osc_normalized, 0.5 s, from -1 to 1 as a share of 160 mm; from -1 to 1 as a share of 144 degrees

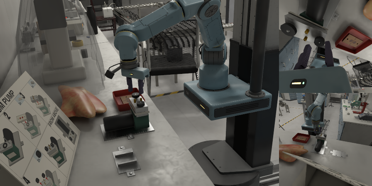R 546 264 138, 0 1 -100, 61 -79 -1, 40. Camera 754 1292 570, -21 -89 -40, -96 26 -8

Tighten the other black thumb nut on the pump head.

[0.016, 0.099, 0.003, 0.002, 0.000, 0.438, -0.11]
